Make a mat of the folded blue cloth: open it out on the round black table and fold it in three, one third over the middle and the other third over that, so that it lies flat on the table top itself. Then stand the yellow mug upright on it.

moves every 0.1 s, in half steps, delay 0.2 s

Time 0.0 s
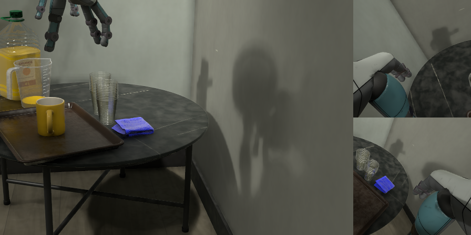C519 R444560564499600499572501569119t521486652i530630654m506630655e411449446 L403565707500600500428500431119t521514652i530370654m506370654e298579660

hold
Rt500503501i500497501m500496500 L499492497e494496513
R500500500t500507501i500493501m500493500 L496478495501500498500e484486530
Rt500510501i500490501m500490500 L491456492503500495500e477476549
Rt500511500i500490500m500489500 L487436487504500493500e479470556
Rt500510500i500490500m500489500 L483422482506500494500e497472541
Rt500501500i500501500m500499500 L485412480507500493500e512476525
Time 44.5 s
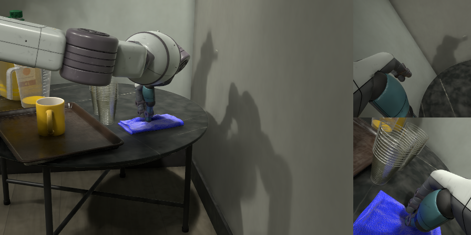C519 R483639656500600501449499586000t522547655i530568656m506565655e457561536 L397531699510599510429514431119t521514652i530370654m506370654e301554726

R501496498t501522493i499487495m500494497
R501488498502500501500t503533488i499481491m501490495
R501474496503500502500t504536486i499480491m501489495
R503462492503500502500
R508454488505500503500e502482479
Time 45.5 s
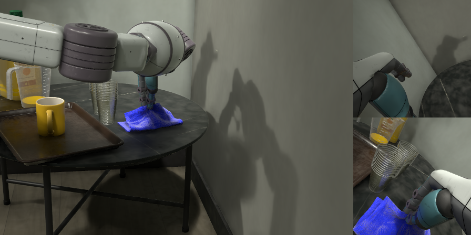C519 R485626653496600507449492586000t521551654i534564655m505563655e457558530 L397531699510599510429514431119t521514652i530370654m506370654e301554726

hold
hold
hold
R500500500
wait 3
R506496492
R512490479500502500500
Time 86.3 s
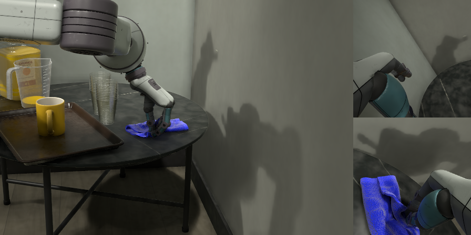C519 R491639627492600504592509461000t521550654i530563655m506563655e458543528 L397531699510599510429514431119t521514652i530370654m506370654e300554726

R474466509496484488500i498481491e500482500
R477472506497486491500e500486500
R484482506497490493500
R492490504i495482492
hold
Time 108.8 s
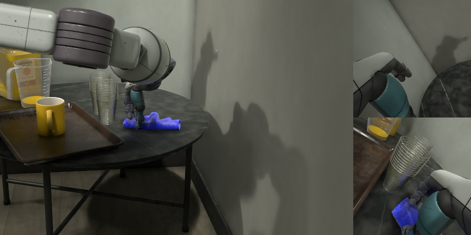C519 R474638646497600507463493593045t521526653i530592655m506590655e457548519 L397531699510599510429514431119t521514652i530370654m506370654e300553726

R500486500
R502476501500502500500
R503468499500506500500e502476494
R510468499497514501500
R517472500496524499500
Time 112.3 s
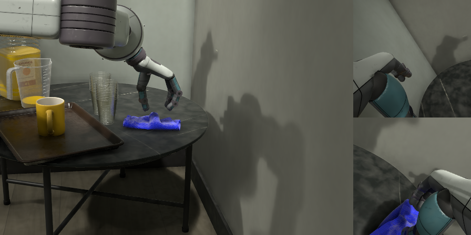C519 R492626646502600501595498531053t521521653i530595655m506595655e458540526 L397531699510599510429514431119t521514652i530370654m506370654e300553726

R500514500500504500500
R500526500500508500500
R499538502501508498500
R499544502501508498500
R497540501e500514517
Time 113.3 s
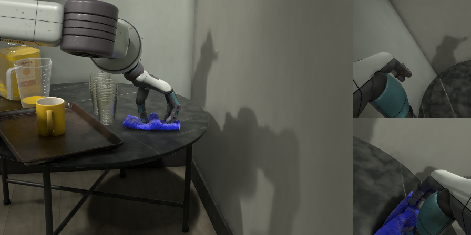C519 R491638647503600501597497524053t521522653i530595655m506595655e458545530 L397531699510599510429514431119t521514652i530370654m506370654e300554726

R500502500
hold
Rt501498500i500501500m500501499
R503502502t501494500i500505500m500505499
R506502502t501490500i500509500m500510500
R506502502t500486500i500513500m500512500
R506502502t500483499i500516499m500514500
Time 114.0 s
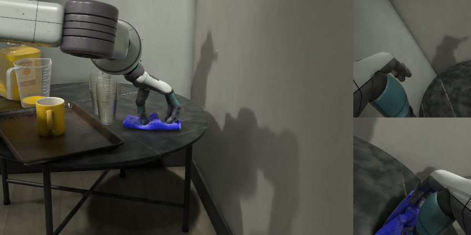C519 R492638647503600501597497524059t521519653i530597655m506597654e458546530 L397531699510599510429514431119t521514652i530370654m506370654e300554726

R506502502t500483499i500515499m500514500
R506502502t500487499i499511499m500511500
R506500502i500501500
R506500502t500505501i500494501m500498500
R506500502t500518501i500487501m500492500
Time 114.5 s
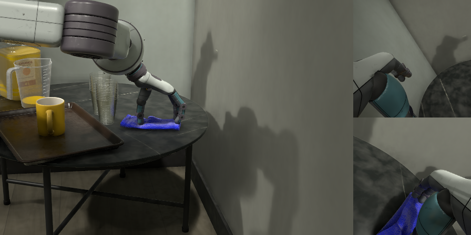C519 R493638647503600501597497524098t521499652i530618654m506617654e458546531 L397531699510599510429514431119t521514652i530370654m506370654e300554726

R506502502t501529501i500483501m500488500
R506502502t501529499i500482500m500489500
R504502501t501518498i500488499m500490499
Ri500492499m500490500
Rt500502499i500495499m500490500
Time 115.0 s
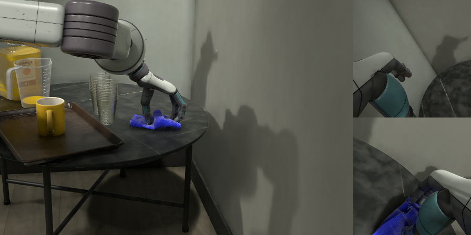C519 R495638648503600501597497525054t522527653i530597655m506605654e458546531 L397531699510599510429514431119t521514652i530370654m506370654e300554726

R501500498t499498500i500497500
Rt499498501i500498500m500495500
Rt499497501
hold
Rm500499500
Rt500498500
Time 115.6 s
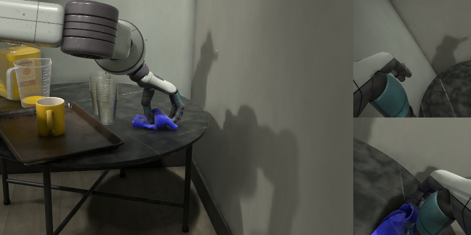C519 R495638648503600501597497524042t522528653i530590654m506592654e458546531 L397531699510599510429514431119t521514652i530370654m506370654e300554726

R502502501499500502500
R503504502
R503504502499500502500i500501501
R503502499t500499501
hold
R503502499
Ri500499500m500499501
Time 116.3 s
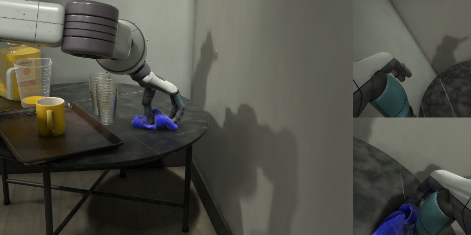C519 R496638648502600500597498525045t521526653i530591655m506591654e458546532 L397531699510599510429514431119t521514652i530370654m506370654e300554726

R502502501
R502502501t500501500
R503502499i500499500m500499500
Rt500502500
hold
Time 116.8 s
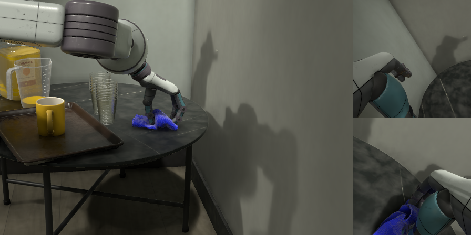C519 R496638648502600500597499524045t521525654i530590655m506590655e458546532 L397531699510599510429514431119t521514652i530370654m506370654e300554726

Rm500499500
Ri500499500
Rt499495499i500511500m500510500
Ri500515501m500515503
Rt499496500i500515501m500515503
Ri500509500m500515501
Ri500507500m500515500
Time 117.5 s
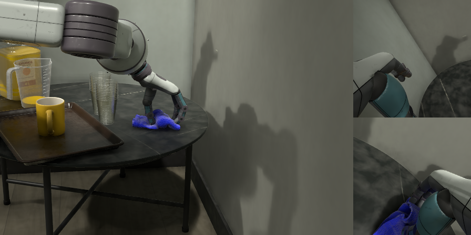C519 R496638648502600500597498524058t521523653i530601656m506601657e458546532 L397531699510599510429514431119t521514652i530370654m506370654e300554726

Ri500506500m500514499
Rm500514499
Ri500503501m500512498
Ri500503501m500510498
Ri500504500
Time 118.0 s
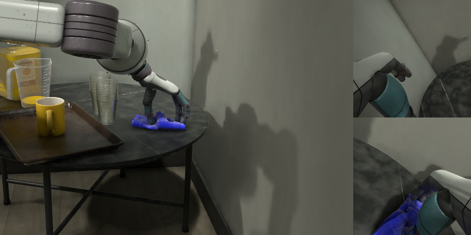C519 R496638648502600500597498524074t521522653i530611656m506623656e458546532 L397531699510599510429514431119t521514652i530370654m506370654e300554726

Ri500506499
Ri500506499
hold
Ri500503500
Rt499493500i500503499
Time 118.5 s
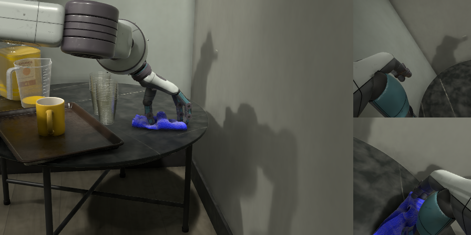C519 R496638648502600500597498524082t521522653i530618656m506630655e458546532 L397531699510599510429514431119t521514652i530370654m506370654e300554726

Rt496479500i500507498
Ri500507498
Rt497483500i500503500
Rt498489499i500501500
Ri500502500
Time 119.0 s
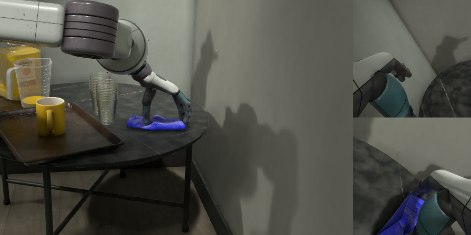C519 R496638648502600500597499524104t517505654i530626654m506630655e458546532 L397531699510599510429514431119t521514652i530370654m506370654e300554726

Ri500505499
Ri500505499
Ri500504499
hold
hold
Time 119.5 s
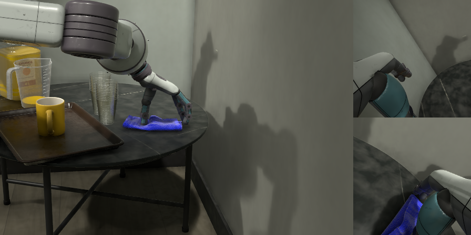C519 R496638648501600500597499524114t516496653i530631653m506630655e458546532 L397531699510599510429514431119t521514652i530370654m506370654e300554726

R500494500
R500484500
R497466498e501480491
R491452492e501472481
R483438482500498500500e499470466
R475432473499496502500e497470455
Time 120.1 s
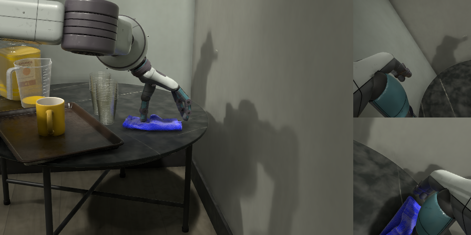C519 R496633647502600500597498524115t516496653i530631653m506630655e458544531 L397531699510599509429514431119t521514652i530370654m506370654e300554726

R469430467499496502500e495468453
R467434466499494502500e494470452
R474450470
R483468482501498503500
R493486493
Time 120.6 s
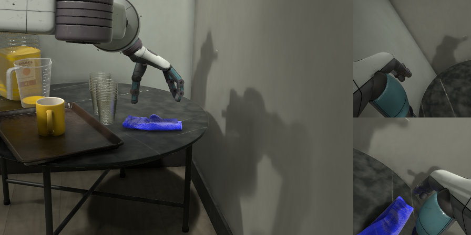C519 R488615639502600500596498528115t516496653i530631653m506630655e457536520 L397531699510599509429514431119t521514652i530370654m506370654e300553726

hold
hold
R500500500
R497498501t506498500i500497501m500498500
R489492498i500494502m500495500
R478486497i500494501
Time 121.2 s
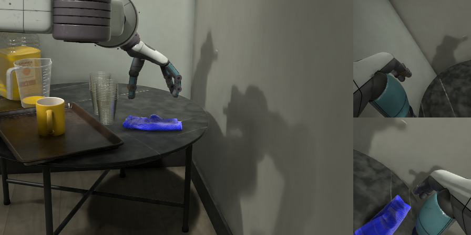C519 R487613638500600500596500529115t516496653i530631653m506630655e457535516 L397531699510599510429514431119t521514652i530370654m506370654e300553726

R463474494i500496500m500495500
R445466492i500499499m500496500e498482489
R426464489i500503498e497478493
R412466487
R405472487
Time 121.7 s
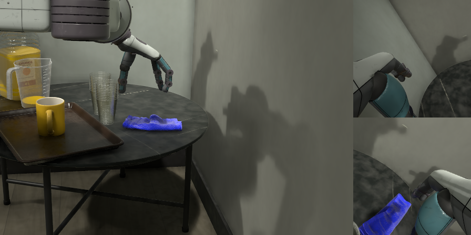C519 R479607636501600501596499529107t522494653i529618657m506624654e456533514 L397531699510599510429514431119t521514652i530370654m506370654e300554726

R401482486i500506498
R399492485i501504498e502492508
R399498485i501504498e502488518
R398504487i500504498
R396512486i500505498
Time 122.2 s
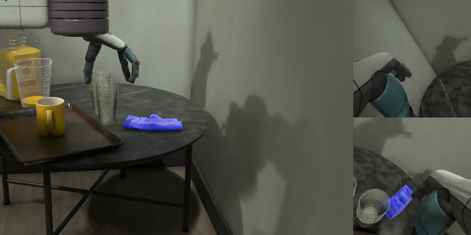C519 R453601632501600501596499529106t522494653i529618657m506623654e456530513 L397531699510599510429514431119t521514652i530370654m506370654e300554726

R399522485i500505498e508508539
R402524487i500505498e507504551
R411522489i500505498
R426520489i500505497
R448516491
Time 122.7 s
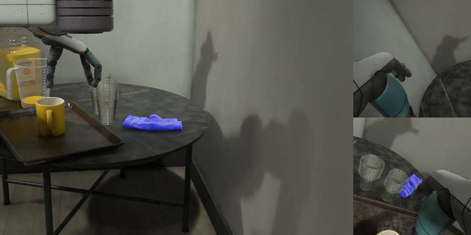C519 R426604628501600501596499529106t522494653i529617657m506623654e458531522 L397531699510599509429513431119t521514652i530370654m506370654e300554726

R466510497
R484506499
hold
R500500500
hold
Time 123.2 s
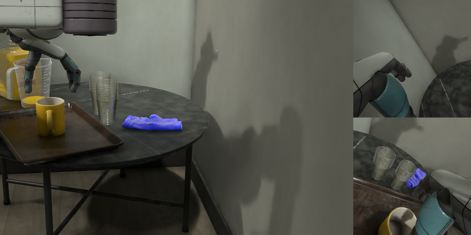C519 R413607626501600501596499529108t522494653i529621654m506622654e458534530 L397531699510599510429514431119t521514652i530370654m506370654e300554726

R500500500
R500510500
R503522499e500506500
R506538499e499514502
R506552499e499522504
R504560501
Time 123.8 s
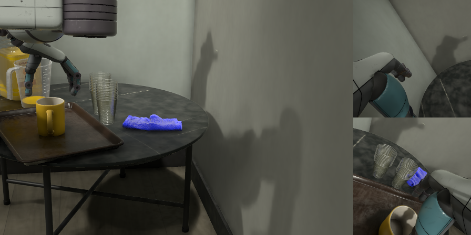C519 R413610626501600500596499529108t522494653i529622654m506623654e458535531 L397531699510599510429514431119t521514652i530370654m506370654e300554726

R503558499
R501552498500500500500
R501546498
R500534500e499514504
R500522500
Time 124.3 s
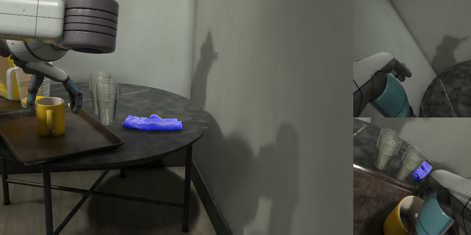C519 R414626626500600500596500529108t522494653i529622654m506622654e458543532 L397531699510599510429514431119t521514652i530370654m506370654e300554726

Rt500500501
hold
hold
Rt500502500
hold
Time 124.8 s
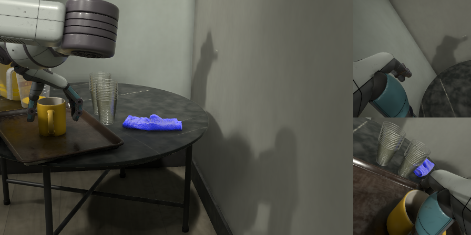C519 R414630626500600500596500529110t522492653i529622654m506622654e458545532 L397531699510599510429514431119t521514652i530370654m506370654e300554726

Rt500499500i500496500m500497500
Ri500492500m500494500
Ri500490500m500491500
Ri500489500m500490500
Ri500489500m500489500
Ri500494500m500489500
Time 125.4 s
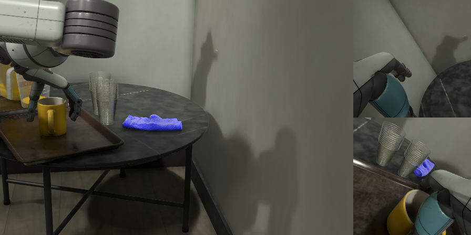C519 R414629626500600500596500529102t521491653i529612654m506615654e458545532 L397531699510599510429514431119t521514652i530370654m506370654e300554726

Ri500495500m500495500
Rt500503501i500498501m500499500
Rt500514503i500491500m500498500
Rt500526503i500485499m500494499
Rt501530503i500480498m500492499
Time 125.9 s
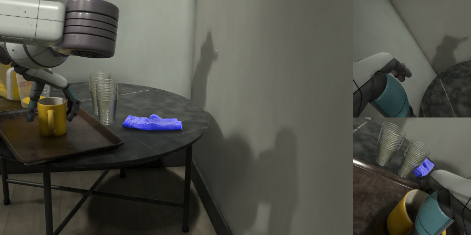C519 R414629626501600500596499529093t521491653i529604655m506605654e458545532 L397531699510599510429514431119t521514652i530370654m506370654e300554726

Rt501522501i500478497m500492498
Rt501516500i500476497m500490498
hold
hold
Ri499478497
hold
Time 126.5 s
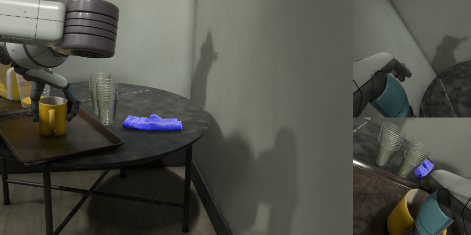C519 R414629626501600500596499529075t521506655i530602655m506601654e458545532 L397531699510599510429514431119t521514652i530370654m506370654e300554726

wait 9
R500500500
R500494500
R500484500
R500464500
R500444500e503464492
R502422501t501521500i499479497m501492499e501454491
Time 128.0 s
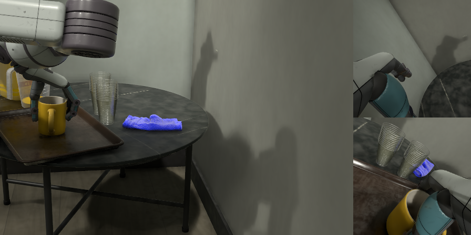C519 R414628626501600500596499529075t521505655i530601655m505600654e458545532 L397531699510599510429514431119t521514652i530370654m506370654e300554726

R511408505e501452481
R524406507t501523499i499482497m501492499e499446473
R544412510e496450466
R565422517e494456462
R581430523e494468462
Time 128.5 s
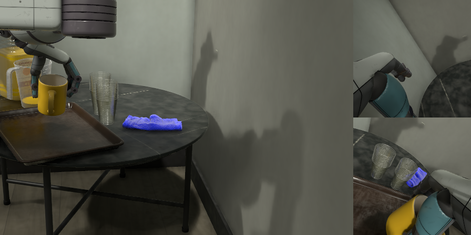C519 R417608626500600500596499529073t522503655i530595655m506599654e458533528 L397531699510599510429514431119t521514652i530370654m506370654e300554726

R591438523e494476462
R594446525e495482472
R599458525e496484478
R601472525e496490488
R605486527e499498494
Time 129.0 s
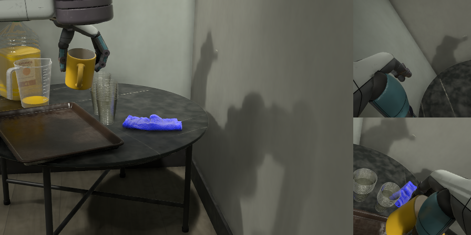C519 R438590633500600500596500529073t522503654i530595654m506598654e457525518 L397531699510599510429514431119t521514652i530370654m506370654e300554726

R606500528e502504501
R606510528e503510507 Le503502499
R601520525e503514509
R593536524e504518515
R579550522e505522518
